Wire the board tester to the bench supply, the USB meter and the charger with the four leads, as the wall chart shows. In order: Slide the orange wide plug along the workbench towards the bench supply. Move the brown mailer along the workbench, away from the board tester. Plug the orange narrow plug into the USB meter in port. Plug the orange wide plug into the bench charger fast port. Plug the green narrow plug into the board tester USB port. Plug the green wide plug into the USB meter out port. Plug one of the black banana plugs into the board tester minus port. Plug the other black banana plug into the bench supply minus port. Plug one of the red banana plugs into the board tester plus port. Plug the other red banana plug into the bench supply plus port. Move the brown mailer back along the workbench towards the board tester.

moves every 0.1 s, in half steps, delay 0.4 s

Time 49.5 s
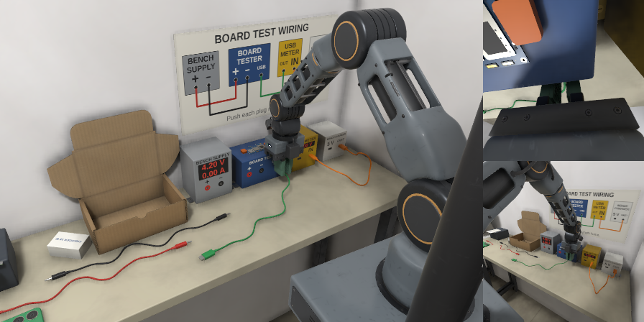C530 R530642476500600499586500550012e555536419

R496500505
R501500497
hold
R501500497
hold
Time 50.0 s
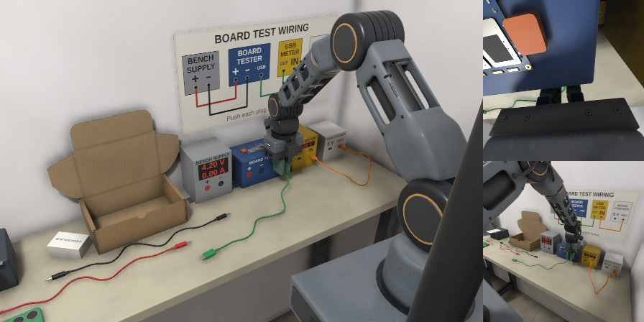C530 R530642477501600499586500551012e555537419

hold
R501500497500500500510
hold
hold
hold
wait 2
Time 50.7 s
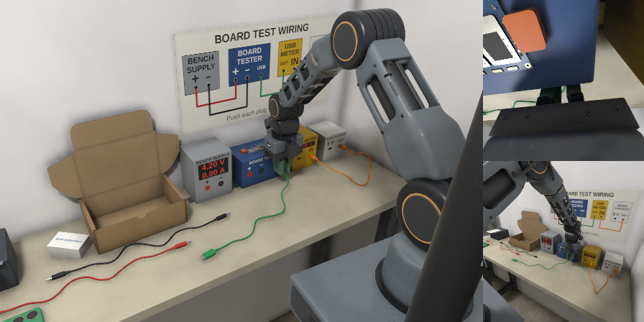C530 R530642477500600501586500551012e555536419

R503484498
R504456492
R499446484500494500500
R489458476500486500500
R482474476500482500500
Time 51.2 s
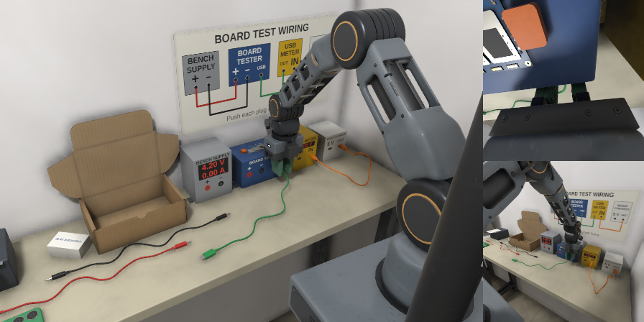C530 R530642477500600500586500551022e555536418

R479486476500480500500
R473492463500474500500
R463496445500464500500
R451496424500452500503
R443498408500444500500
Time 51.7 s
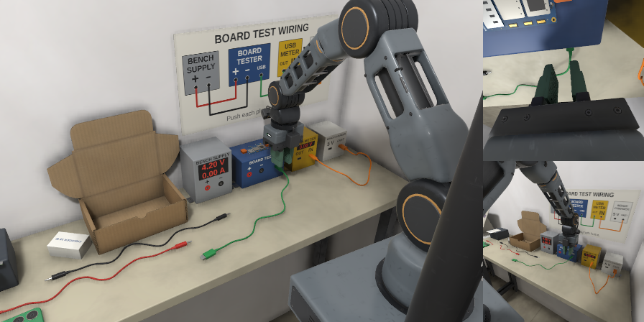C530 R528632472500600501581500558022e557529412

R438500397498440501504
R438500397498440501500
R438500397500440500500
R436500394500438500500
R438502397498438501500
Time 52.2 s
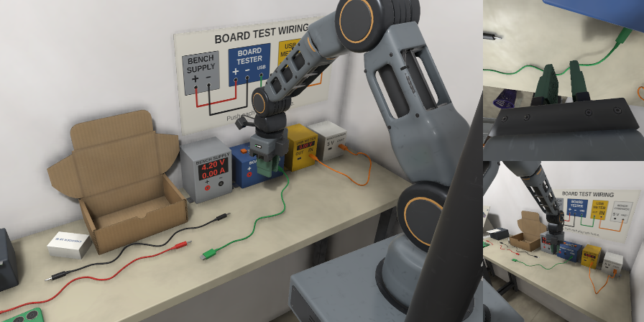C530 R518630458500600501558499581022e553524403

R438506402498438501500
R446514413498444501503
R460528433498452501500
R474532457498464501500
R485528474498474501500
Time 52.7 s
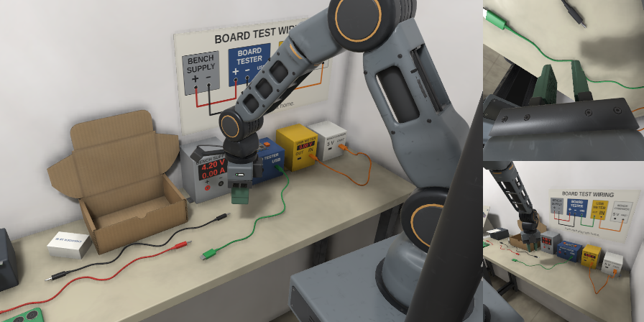C530 R499631427499600501497499600026e546520390

R487530480498476501500
R488540479500472500500
R488542482501472502500
R492536488498474501500
R498524497498480501500
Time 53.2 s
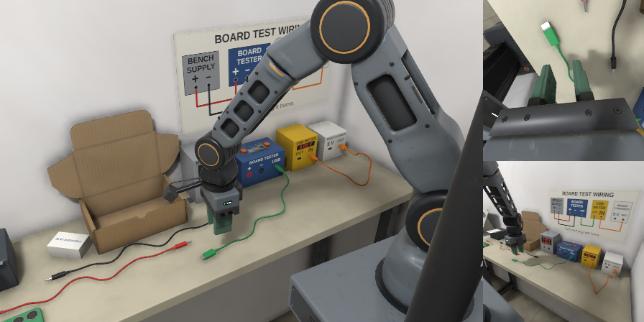C530 R489637410499600499457500590029e539523385

hold
hold
hold
R500500500
R500502500
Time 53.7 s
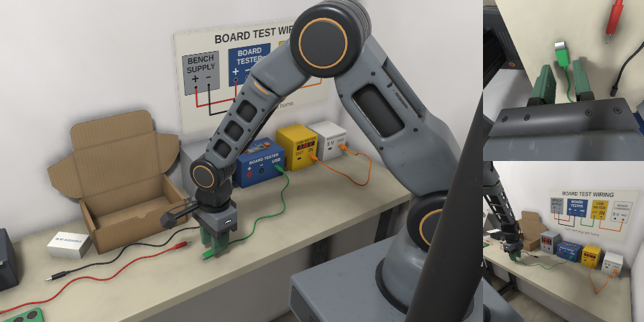C530 R487646407498600498437500577029e532528386

R502512503
R506520508
R506524506
R503520501502502499472
R500510500
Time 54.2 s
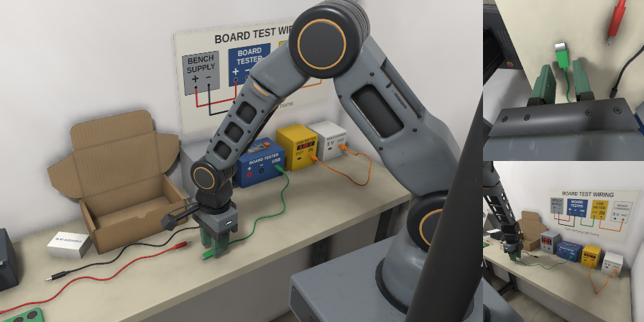C530 R487647407498600498436500577029e532528386

R500502500500500500500
R500502500
hold
hold
R499498503
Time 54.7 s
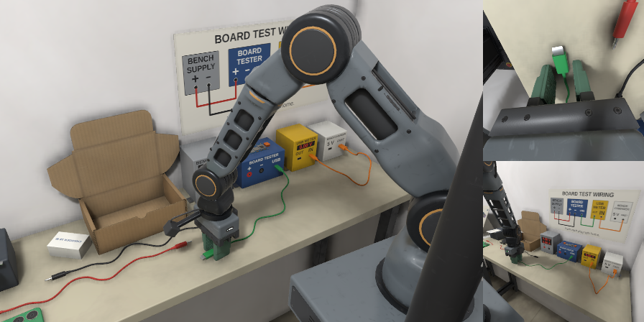C530 R488652408499600499437500578029e530531387

R504476507500506500500
R511450512500516500500
R521424524501532502500
R532416536500544500500
R549430559499554498500
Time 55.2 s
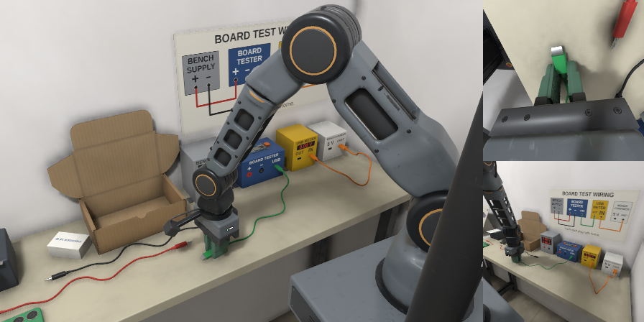C530 R488651408499600499437500578015e530531388

R565452579499558498500
R575476589500556500500
R580492593500552500500
R580500593500552500500
R580502593502552499500
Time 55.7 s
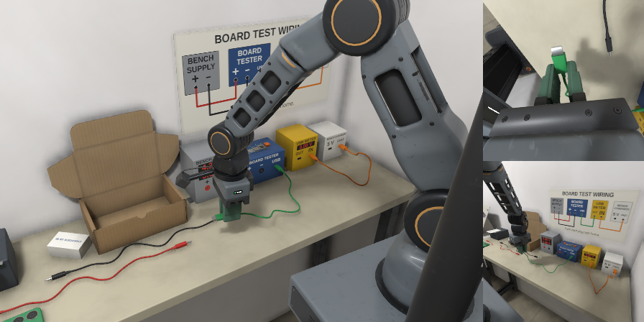C530 R497632419498600499471500596015e544520386

R581502595501550497500
R582502597501552497500
R579502596502552499500
R578502594502552499500
R580506593500552500500
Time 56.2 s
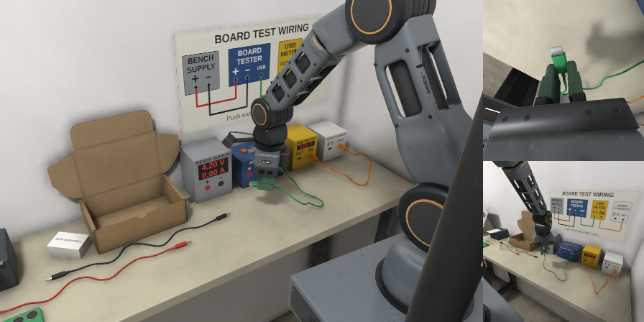C530 R519630444498600500521500598015e554519395

R579514592500552500500
R568532579502550499500
R551548562502546499500
R532544541502534499500
R521534524502522499500
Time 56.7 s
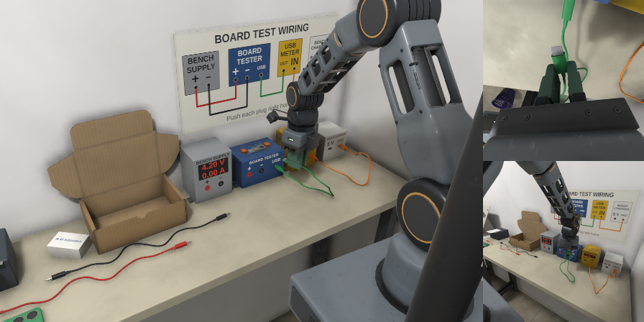C530 R541631469498600501565501576015e562524408

R509518510
R502506503500504500500
hold
hold
hold
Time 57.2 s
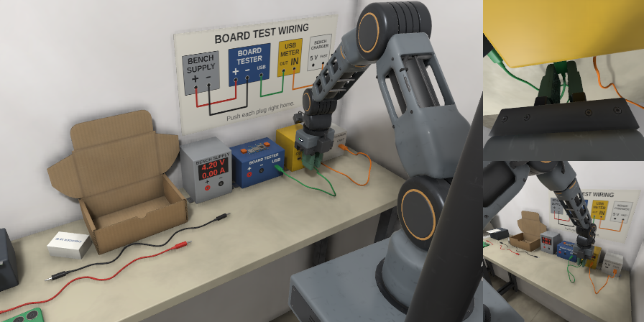C530 R551641481499600502586500551015e566533420

hold
hold
hold
hold
hold
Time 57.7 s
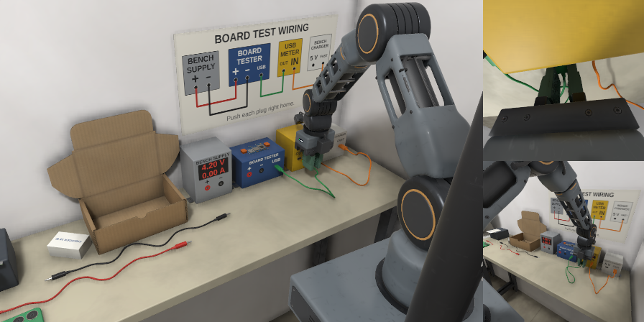C530 R551641482499600502586500550015e566534420

R496504508
R491510516
R490508514
R492502510
R493500512
R491500516
